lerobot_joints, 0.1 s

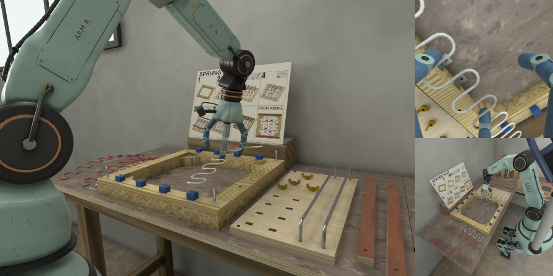R joints 15 16 101 18 57 -55, 449 -64 108, 0 22 -98, 87 48 11, 106, tips 0 -65 147, 48 28 147, -54 33 147. Torso joints 152. Base. Camera -200 -458 283, 81 56 -18, 56 -83 -4
{"j1.pos": 14.7, "j2.pos": 16.0, "j3.pos": 100.8, "j4.pos": 18.1, "j5.pos": 56.7, "j6.pos": -54.8, "grip.pos": 75, "thumb_x.pos": 0.0, "thumb_y.pos": -65.2, "thumb_z.pos": 146.6, "index_x.pos": 47.7, "index_y.pos": 27.6, "index_z.pos": 147.2, "middle_x.pos": -54.0, "middle_y.pos": 33.0, "middle_z.pos": 146.7, "t1.pos": 151.7, "forward.pos": 0.0, "left.pos": 0.0, "turn_left.pos": 0.0}

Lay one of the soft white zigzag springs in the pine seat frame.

{"j1.pos": 14.6, "j2.pos": 17.1, "j3.pos": 101.8, "j4.pos": 18.0, "j5.pos": 54.4, "j6.pos": -55.1, "grip.pos": 63, "thumb_x.pos": 0.0, "thumb_y.pos": -58.3, "thumb_z.pos": 146.9, "index_x.pos": 45.0, "index_y.pos": 26.4, "index_z.pos": 147.2, "middle_x.pos": -45.8, "middle_y.pos": 25.4, "middle_z.pos": 146.7, "t1.pos": 151.7, "forward.pos": 0.2, "left.pos": 0.0, "turn_left.pos": 0.0}
